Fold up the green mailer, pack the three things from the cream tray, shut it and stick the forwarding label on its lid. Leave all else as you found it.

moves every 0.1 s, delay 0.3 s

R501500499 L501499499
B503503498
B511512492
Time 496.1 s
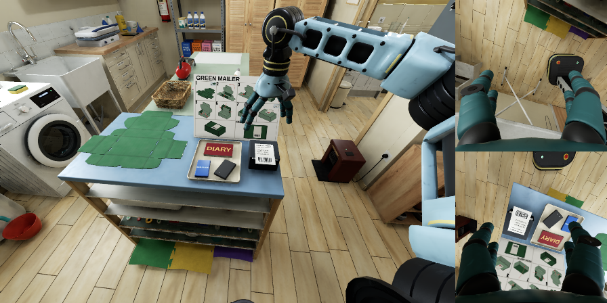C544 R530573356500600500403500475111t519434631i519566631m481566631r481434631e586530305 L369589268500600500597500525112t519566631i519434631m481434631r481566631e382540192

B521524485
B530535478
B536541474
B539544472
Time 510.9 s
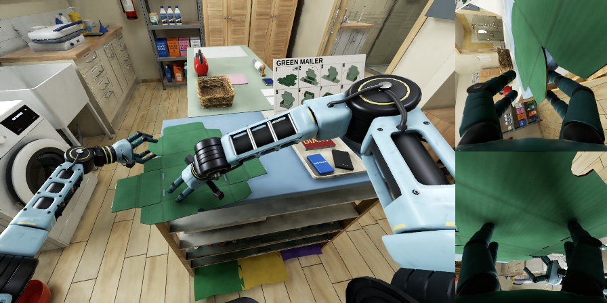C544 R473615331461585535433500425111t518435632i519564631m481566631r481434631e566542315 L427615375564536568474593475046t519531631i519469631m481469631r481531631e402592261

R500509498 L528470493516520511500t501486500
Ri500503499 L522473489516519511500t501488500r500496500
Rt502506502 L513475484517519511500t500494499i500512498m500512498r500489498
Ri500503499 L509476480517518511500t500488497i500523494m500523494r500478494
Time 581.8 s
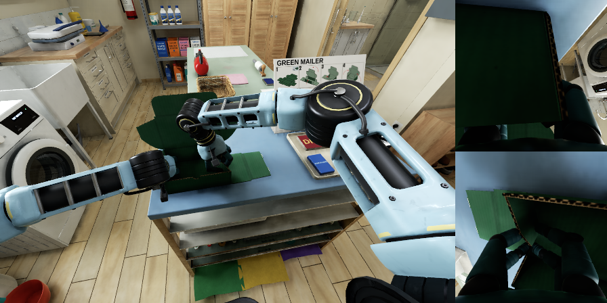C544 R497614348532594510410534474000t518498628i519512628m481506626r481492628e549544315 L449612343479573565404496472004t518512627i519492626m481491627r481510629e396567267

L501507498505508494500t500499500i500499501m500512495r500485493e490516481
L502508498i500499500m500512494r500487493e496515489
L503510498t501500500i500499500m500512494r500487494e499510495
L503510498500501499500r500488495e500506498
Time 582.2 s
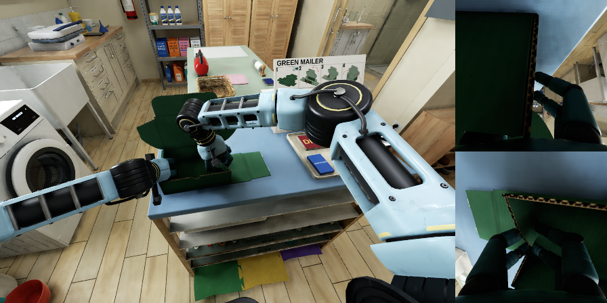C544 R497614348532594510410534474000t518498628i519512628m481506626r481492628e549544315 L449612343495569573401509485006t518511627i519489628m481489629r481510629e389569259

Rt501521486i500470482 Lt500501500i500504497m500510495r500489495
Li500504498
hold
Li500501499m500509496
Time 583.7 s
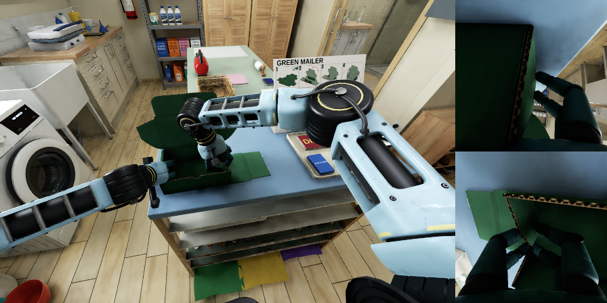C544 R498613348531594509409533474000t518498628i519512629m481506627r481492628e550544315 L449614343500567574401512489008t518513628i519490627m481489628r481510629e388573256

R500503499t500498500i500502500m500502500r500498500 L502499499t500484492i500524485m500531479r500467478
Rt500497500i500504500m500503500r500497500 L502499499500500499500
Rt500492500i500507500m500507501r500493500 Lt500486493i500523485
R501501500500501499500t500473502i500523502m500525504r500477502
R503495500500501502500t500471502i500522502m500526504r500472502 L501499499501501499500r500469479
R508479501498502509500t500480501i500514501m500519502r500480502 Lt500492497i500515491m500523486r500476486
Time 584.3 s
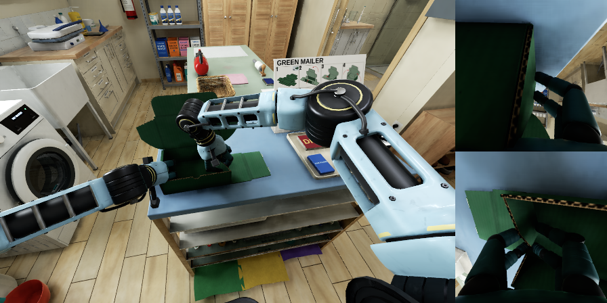C544 R497614348532594510409534474002t518495629i519514629m481508627r481489628e549544315 L449614343500567574401512489004t518511627i519491627m481490628r481509628e388573256

R514463503496503518500i500504500m500509501r500493501 Lt500494498i500513493m500521488r500478488
R518453504494505523500r500501500 L501499499500500499500
R521452505493505525500r500502500 L501499499501500498500e500506497
R527456506493505526500 L499499499501500496500m500522487e498509493
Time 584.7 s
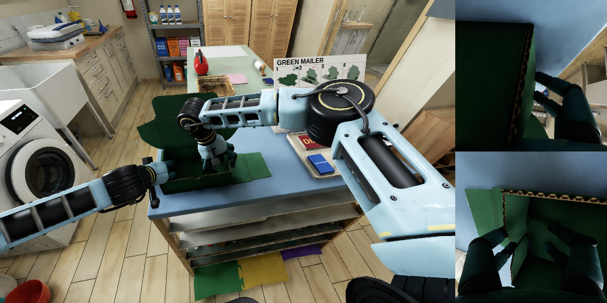C544 R498612348530595509408531475050t518468631i519534631m481531631r481466630e552543315 L449614343501567574401514490004t518511627i519491627m481490628r481509628e388573255

R534461507493503528500 L497500499502500493500t500492497i500515492m500523487e497511489
R541466508493502529500 L497499499502500491500t500489495i500518489m500526483r500474484
R546469509493500530500 L497499498502500491500t500487494i500522486m500530480r500471481e496509487
R548472509493500531500 L498499498502500491500t500486493i500523485m500531478r500469480
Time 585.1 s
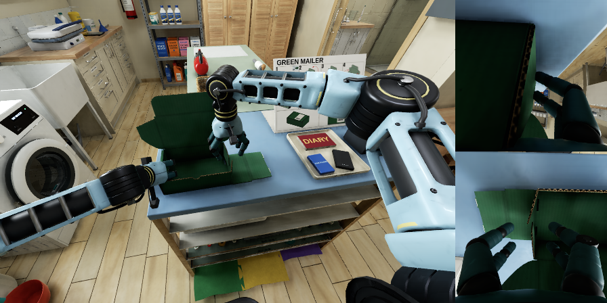C544 R505595350498600500402498480052t518466631i519534631m481534631r481466631e577540311 L449613343504566575402517490005t518512627i519491627m481489628r481509629e387575253

R548476509493500531500 L497500498502500491500t500488494i500522486m500530480r500471481e496509487
R547487509493500531500 L496500499502500490500t500490495i500519488m500527482r500474484
R546502509493500531500 L496500498502500490500t500493497i500514492m500523486r500478488e497510486
R546520509494500531500 L496500498502500491500i500515492e498510487
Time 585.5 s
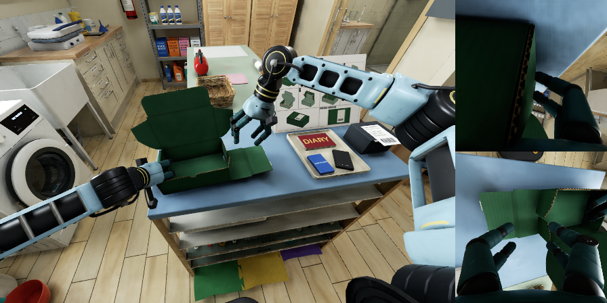C544 R518585352467594494408466482052t518466631i519534631m481534631r481466631e593544305 L448613342510564576404526490004t518511627i519491627m481490628r481509628e385577250

R546534509494500531500 L497500498502500492500t500491496i500517490m500525484r500476486
R547542508494500530500 L498500499502500494500t500492497i500515492m500523486r500478488
R542541507495501527500
R528527504497501518500
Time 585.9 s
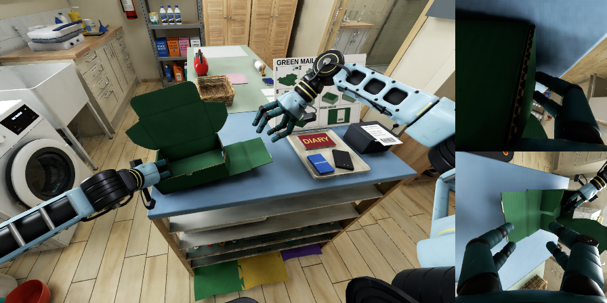C544 R535585356431571486430430486051t518466631i519534631m481534631r481466631e608555294 L447613342518561577408538491004t518511627i519491627m481489628r481509629e384581244

R512513501 Lt500490495i500518489m500527483r500474485
R502502499 Lt500487494i500522486m500530479r500471482
Lt500486493i500524484m500532477r500469480
hold
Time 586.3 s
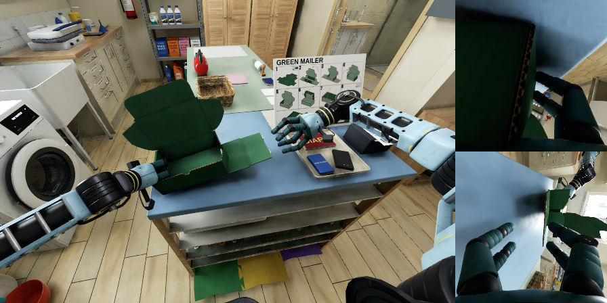C544 R547597358413547483454412491051t518466631i519534631m481534631r481466631e609561292 L446613342520559578410542491005t518512627i519491627m481489628r481509629e383581243

hold
hold
L499500498
hold
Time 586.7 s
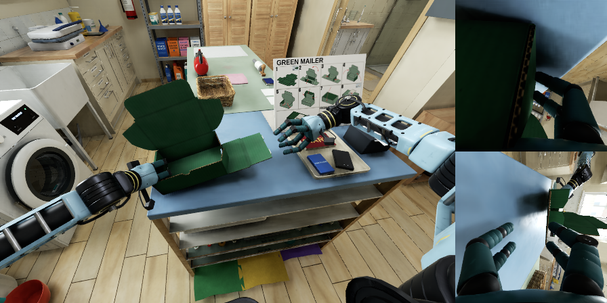C544 R548597358413547483454412491051t518466631i519534631m481534631r481466631e609561293 L446614342520559578410542491004t518511627i519491627m481490628r481509629e383581243

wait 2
R492508496 L500498499500499500500
R485516493 L499497500e503505501
R480522491
R479523490500501500500 L499499499500499500500
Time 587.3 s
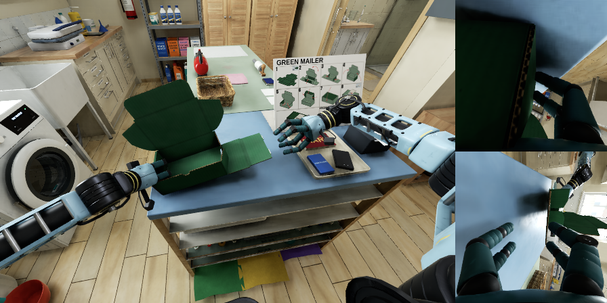C544 R548597358413547483454412491051t518466631i519534631m481534631r481466631e609561293 L446614342520559578410542491004t518511627i519491627m481490628r481509629e383581243

R479523490
R479521491
R484512493 L500499499500500502500
R488502495 L501499499500500504500e504505504
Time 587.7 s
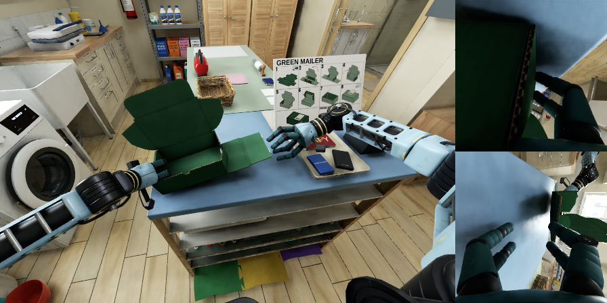C544 R541605356413547483454412491051t518466631i519534631m481534631r481466631e609564292 L446613342519560578409541490004t518511627i519491627m481490628r481509629e384582243

R490490496 L503498500499500509500e508509509
R488482497 L505498500498500513500t500489495i500522486m500530479r500473484e512512514
R485483496 L506499500497500517500t500488494i500523484m500531478r500472482e514509519
R480486496500500499500 L506499500497500519500t500487494i500525483m500532476r500470480
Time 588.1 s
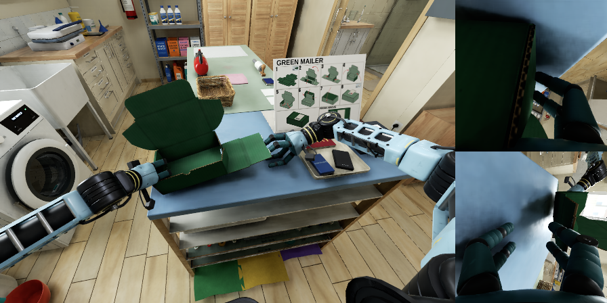C544 R536609354413547484454412492051t518466631i519534631m481534631r481466631e609565293 L446613342517560578409539490004t518511627i519491627m481490628r481509629e384583243

R470487493500500496500i500501501 L507500500496500520500r500469480
R458486491501500492500 L507500500496500520500i500525482m500531477
R449488489502500488500 L506501500496500519500
R447492489503500486500e482486519 L505501499497500516500r500468479
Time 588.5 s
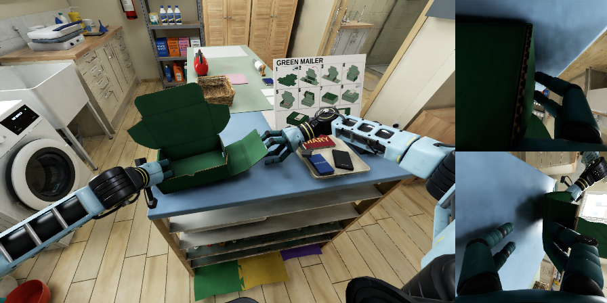C544 R530604353413547484453412492050t518466631i519533631m481534631r481466631e608563293 L448613343505565576403520489004t518510627i519491627m481491628r481510629e389586250

R454496490503500488500i500503500 L503500499498500511500i500526482
R464498492503501491500 Lt500490495i500528481r500469480
R479499495 Li500528480
R490499497501500498500
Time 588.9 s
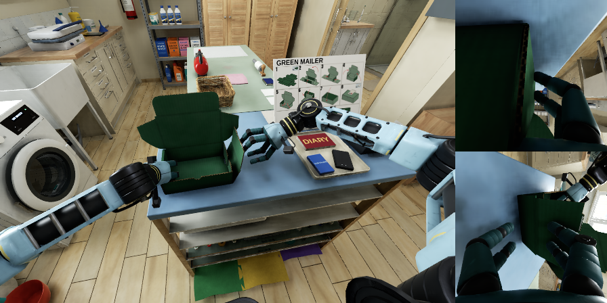C544 R516601350420558484443418490050t518466631i519533631m481534631r481466631e605560297 L449614343493568573401501489004t519509627i519489627m481491628r481510629e393586256

L501500499501499502500m500529478r500468479
Ri500504500m500501500
hold
R498500499500500499500i500504500
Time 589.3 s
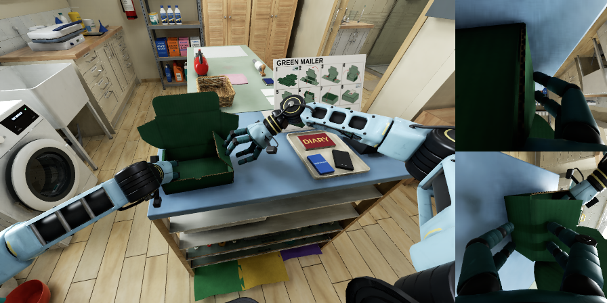C544 R507601349425564486437423489050t518466631i519532631m481533631r481466631e601558301 L450613343490568573401497489004t519509627i519489627m481492627r481511629e394586257

R491500500501499496500i500504500 L501500500500500502500
R484499501502498492500i500503501m500502500 L501500500500501501500
R481500502504498489500
R483501501505498486500i500499500 L500500499500500500500i500529480m500529479
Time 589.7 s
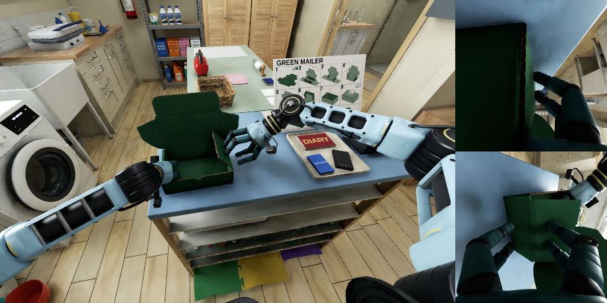C544 R506601349425564486437423488051t518466631i519534631m481533631r481466631e600558301 L450613343490568573401498489004t519509627i519489627m481492627r481511629e394586257

R488503499507499483500i500497500m500503501 L500500498501500499500
R493504497509500481500 L499499498r500467478
R496505497512501482500 L499499498501500499500
R497505497516502484500m500499500 L499499499501500499500
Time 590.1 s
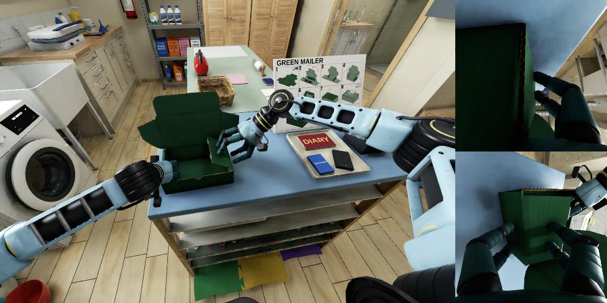C544 R501601350433573487429431484054t518466631i519537631m481533631r481466631e595555305 L450614343491568572401498490003t519509627i519489627m481492627r481511629e394586257

R497505498518502486500 L499499499501500499500r500466477
R496505499519503487500i500497500 L499499499501501499500
R496504499519503488500 L499499499501501498500
R496504500520504490500i500497500
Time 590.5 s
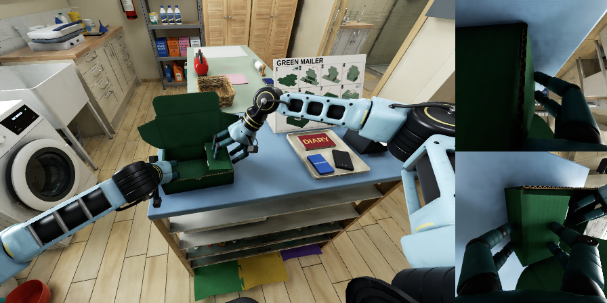C544 R499603349451587500415453476053t518466631i519536631m481535631r481466631e590548307 L450614343493568573401501489003t519509627i519490627m481492628r481511629e394586256

R497505501521504492500i500497500 L499500498501500498500
R497505502522504493500e491487501 L499499498501500498500
R497505502522504495500e491492502 L499499498501500498500i500527480
R497505503521504497500e495502503 L499499499501501498500
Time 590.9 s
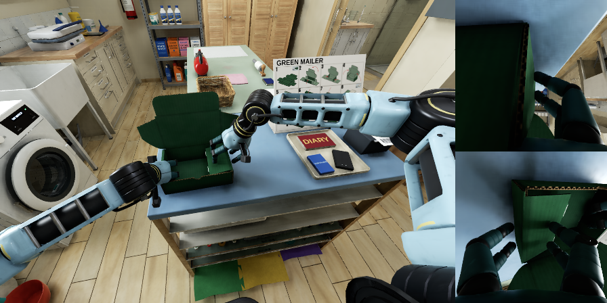C544 R499605350463591520409469471052t518466631i519535631m481534631r481466631e588544308 L449613343494568573401503489003t519510627i519490627m481492628r481511629e393586255

R498504502515502499500e498508503 Lr500467478
Re499506502 L499499499501501499500
hold
L500499498
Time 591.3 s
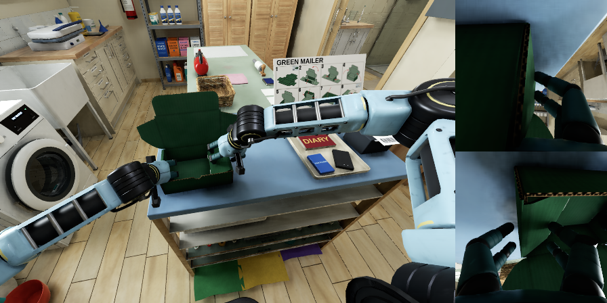C544 R498606352470585544406483469051t518466631i519534631m481534631r481466631e586541308 L449613343496568573401506489003t519510627i519490627m481491628r481510629e393586255

hold
R500500500501501499500t501505501i500499500m500495500r500505501e498504502
R500502500502501498500r500505500e498517504
R500503501504503498500t500505500i500499500m500495500r500505500e500528505
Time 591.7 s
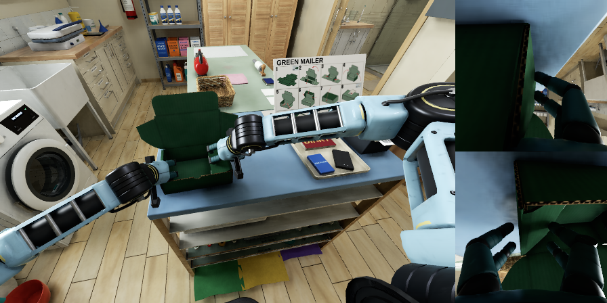C544 R497607352470581550406485469051t518466631i519534631m481534631r481466631e586542308 L449613343496568574401507489003t519510627i519490627m481491628r481510629e392586254

R501504503506503497500t500506500i500499500m500495500r500505500e500535505
R502504503507504497500t500506500m500495500r500505500e499533504
R502504504507504497500t500505500i500499500m500495500r500505500e497530504
R502504503507504497500t500505500i500499500m500495500r500505500e496528502 Le499501499
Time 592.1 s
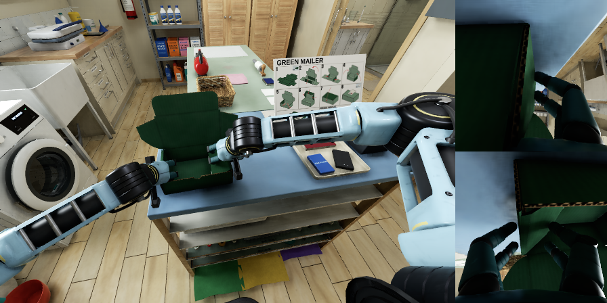C544 R497607352473580553405488471046t519472631i519535631m481529631r481471631e586549310 L449613343496568574401507489003t519510627i519490627m481491628r481510629e392586254

R501504503506504497500t500506500i500499500m500494500r500505500e495526502
R502504503506504497500i500499500m500495500r500505500e495524501
R502503502505504498500t500500499i500499500m500495500r500505500e495517501
R502503502505503498500t500499500i500499500m500495500r500505500
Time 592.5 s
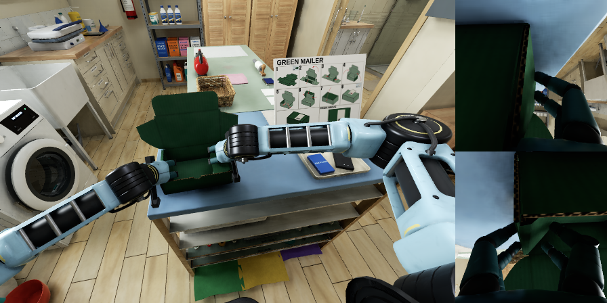C544 R498608354478577560404493474041t519479631i519536631m481523631r481477631e585559310 L449613343496568574401507489003t519510627i519490627m481491628r481510629e392586254

R503503501504503499500i500499500m500495500r500505500e497511500
R503503501504502499500t500499500i500499500m500495500r500505500
R503503501503502498500t500506498i500491499m500492497r500507497e499514499 Lt500490496i501527479m501530478r501467478
R503503501503501499500t500516494i500474495m500476489r500522490
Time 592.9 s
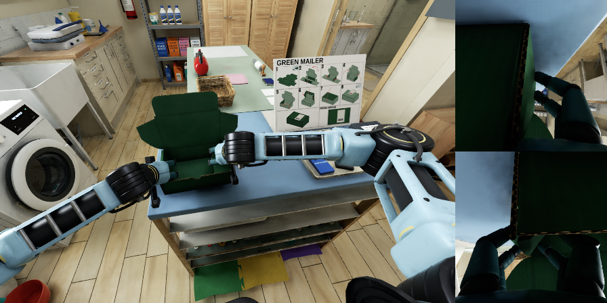C544 R499609355482574564403496477041t519479631i519537631m481519631r481482631e584563311 L449613343496568574401507489003t519510627i519490627m481491628r481510629e392586254

R503502501502498502500t500525488i500459486m500463477r500534479
R503501500501493507500t500522488i500462484m500462475r500535476
R503500499500490510500t500518490i500472487r500533477e525508486
R503500499500488512500t500514493i500477491m500468480r500529482 L501499499
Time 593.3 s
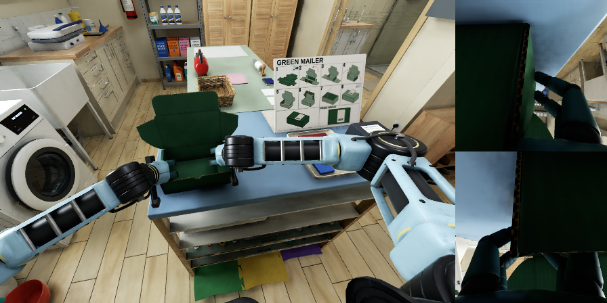C544 R500610355484572567402498479020t519487628i519524629m481514630r481488629e584567310 L449613343496568574401507489004t519510627i519491626m481491628r481510629e392586254

R502499499500488512500t500510496i500488496m500472484r500524486e527509482
R502499500500489512500t500510495i500488494m500471481r500525484
R501499499500492508500t500512494i500483490m500467477r500528481
Ri500481490r500528482
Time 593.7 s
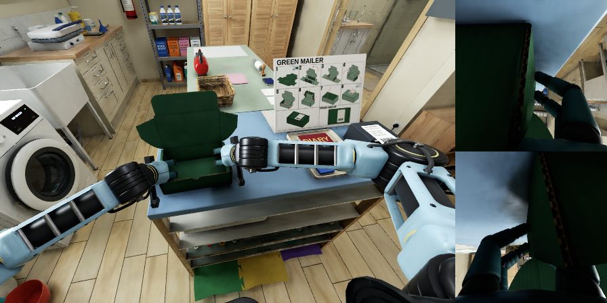C544 R500610355468569565406487468003t519492626i519512626m481511629r481492627e591569306 L449613343497568574401507489004t519510627i519491626m481491628r481510629e392586254

Rt500509496i500484491m500469479r500525485
R499499499500500501500t500505499i500490495m500474485r500519490
Rt500508498i500486493m500471482r500522487
Rt500510496i500482490m500467478r500526484
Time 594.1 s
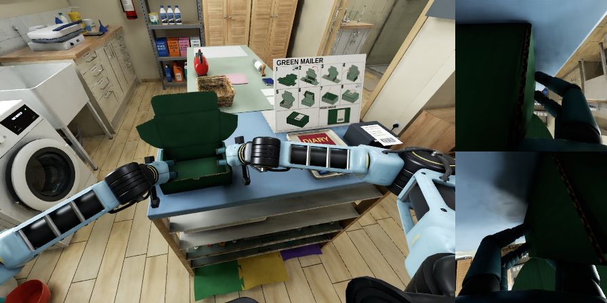C544 R500610356457566562411480460004t519493625i519513627m481511629r481492627e598570302 L449613343497567574401507489004t519510627i519491626m481491628r481510629e392586254

R499500499500500500500i500483491m500469480r500524486
R498504499502504497500t500506498i500489494m500474485r500519490
R498509498505507494500t500503499i500493496m500478488r500515493
R498511498505508493500t500500501i500496498m500481490r500512495
R498513498504506495500t500499501i500498499m500483491r500510496
R499515498501504497500t500499502i500500499m500485493r500509497
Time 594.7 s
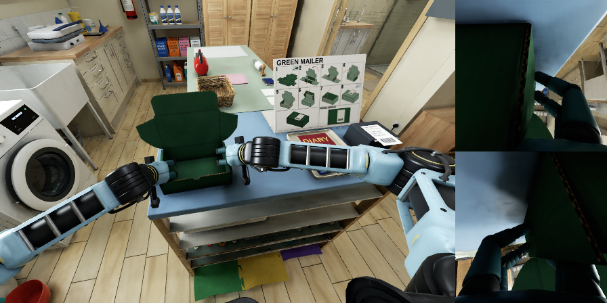C544 R500610356458566562410480461004t519493626i519513627m481512630r481492627e597570302 L449613343497567574401507489004t519510627i519491626m481491628r481510629e392586254

R499515498t500502499i500503501m500486493r500509496
R500511499t500502499i500505502m500489495
Rm500490496r500509496
Rm500491496
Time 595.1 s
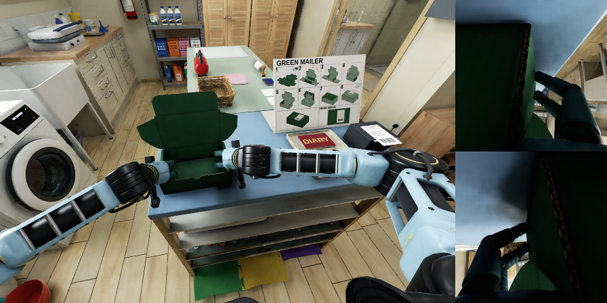C544 R500613356467565569406488467007t519490628i519513626m481511629r481491628e593573305 L449613343497568573401507489004t519510627i519491626m481491628r481511629e392586255

Rt500501499i500501500
Ri500499500
Rm500492497r500508497
R500503499t500501500
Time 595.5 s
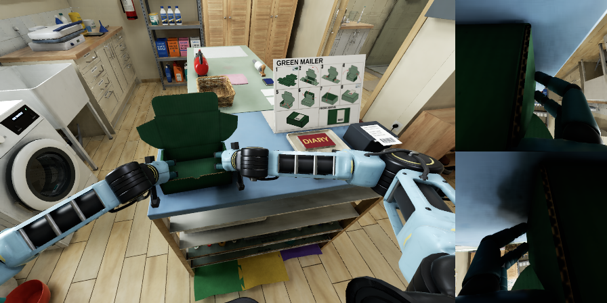C544 R500614356469566569406488468011t519489627i519517628m481511629r481490628e592574305 L449613343497568573401507489004t519510627i519491626m481491628r481510629e392586255

R501501500 L502499500
R503500500i500501500 L504499500
R506500500 L507499501
R511501501 L512499502
R517501501m500493497 L518499502
R523501502500500500500 L524499503e513502515
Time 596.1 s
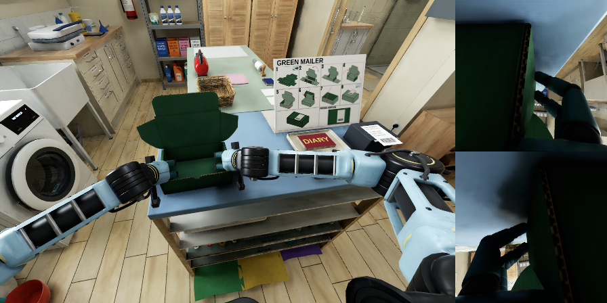C544 R501614356469566568406488468011t519489628i519517628m481511629r481490628e593573305 L449613343497568573401507489004t519510627i519491626m481491628r481510629e392586254

R529501502i500499499 L530499504501502500500
R533501503500501500500 L534499505
R537501504 L537499505
R539501504500501500500e527488477 L540500505
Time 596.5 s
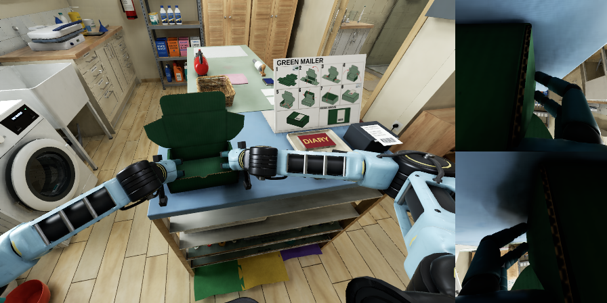C544 R506614356469566569406488468012t519489628i519517628m481511629r481490628e597572302 L455613344497568573401507489004t519511627i519491626m481491628r481510629e396587258

R541501504i500501500e526487475 L541500506501502500500
R541501504e525486474 L541500506
R540501504500501500500r500509496e523487474 L540499506
R537501504m500494498 L537499505
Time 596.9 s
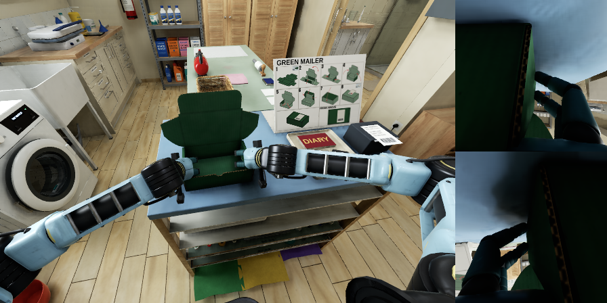C544 R521614358470566569405488470011t519489628i519517627m481511629r481490628e608568292 L469613346498568573401507490004t519511627i519491626m481491628r481510629e406589267

R533501503 L534499505501502500500
R528501503i500499500 L529499504
R523501502500500500500 L524499503
R517501501 L517500502
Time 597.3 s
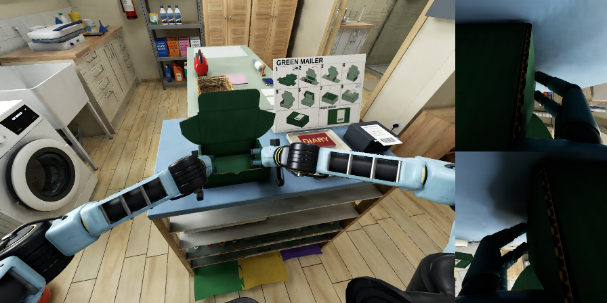C544 R532614359471566570405488471012t519489628i519517627m481511629r481490628e614565286 L481613348498568573401507491004t519511627i519491626m481491628r481510629e414589272

R511501500 L512500501
R505501500500500500500
hold
hold
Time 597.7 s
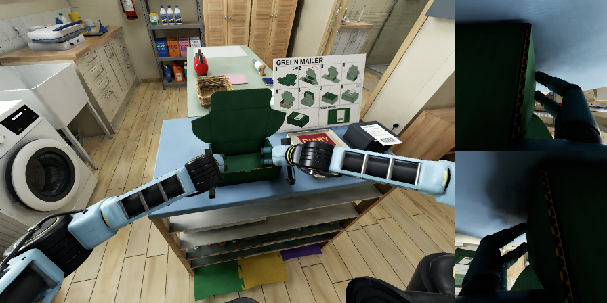C544 R540614360471566570405488471011t519489628i519517627m481511629r481490628e617562280 L488613350499568573401507492004t519511627i519491626m481491628r481510629e421589275

hold
Rm500497499r500505498 Lt500495498i501515491m501517491r501482491
R499501499500500500500t500499500m500499500r500500501 L500500499501501501500t500499500i500499500m500499500r500499500
Rt500498500i500502500m500502500r500498500 Lt500502500i500498500m500498500r500502500
R499501499500500501500t500496500i500505500m500504500r500496500 Lt500504500i500496500m500496500r500504500
Rt500488502i500513502m500515501r500487501 L500499499501501501500t500504500i500497500m500496500r500504500
R500498498t500480502i500522503m500520501r500478501 L499497498t500503500m500497500
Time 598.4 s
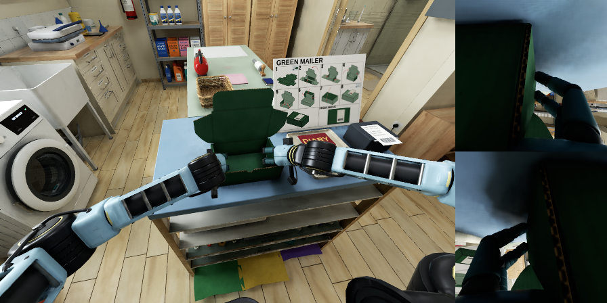C544 R541614361471565570405488472012t519488628i519516627m481511630r481489629e618562279 L490613350499568574400506493006t519511628i519489627m481490629r481512630e423589276

R503485492t500484502i500524503r500482502 L499482491501500500500t500501500e496492503
R506470486500500499500t500490501i500521501r500490501 L499466483500499499500
R508458481i500509501 L500453476t500502501i500497501m500496501r500504500
R508455479i500495501 L498450474t500505503i500495503m500494502r500505501
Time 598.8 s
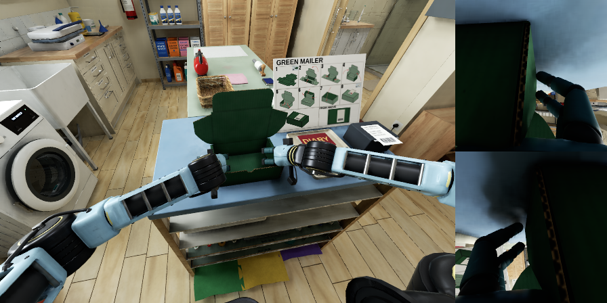C544 R541614360470566569405487472042t519473630i519531630m481526631r481474630e618561278 L490613349499567574400506494014t519516628i519486627m481486629r481516630e422589276

R506457480497500498500i500489500r500499500 L487455475497499498500i500494503m500493502r500505501
R504462483493500496500i500489500 L473462478493499497500t500504502i500494503r500504501
R499471487485500493500m500501501 L456470480488499495500t500503501m500496501
R494479490477499490500i500497500 L444475482485499494500i500497501
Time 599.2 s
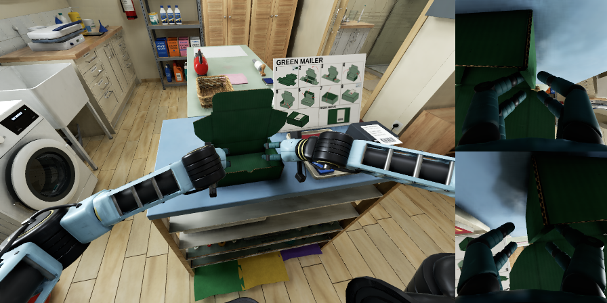C544 R543602355471566570405488472060t519467631i519544631m481532630r481468631e621558272 L490599343500567574400507493018t519518629i519484628m481483629r481519630e421585277

R491483492472499488500 L438478483483499494500
R490485493470499487500 L436479483482499494500t500501500
R491485493469500486500e464496553 L436479483482499494500e462484480
R491485492469500486500 L436479482482499493500e457473476
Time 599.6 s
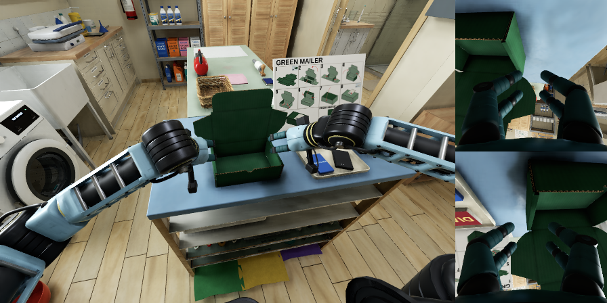C544 R544591350477580556404491474050t519467631i519533631m481533631r481467631e618557279 L475587335504577564401512491028t519522631i519478631m481478631r481522631e410582273

R490485492469500486500 L436479482482499493500e453462471
R490487492471499487500 L435479481482499493500e457459468
R493491494480499490500 L435478482482499493500e462459466
L435478482482499493500e470461468
